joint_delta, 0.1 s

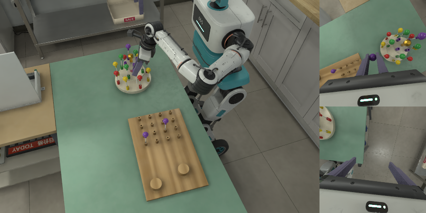R joints 111 79 -86 107 -79 112 -150, 370 -420 232, 0 0 -100, 0 -100 0, 128. L joints 99 37 -78 103 85 -91 48, 522 123 234, 35 -12 -93, -31 -95 0, 25. Torso joints 321. Base. Camera 676 1048 1148, -18 -59 -79, -96 29 0

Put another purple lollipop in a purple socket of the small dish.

R500500500499500500499500 L519424504423528503421494
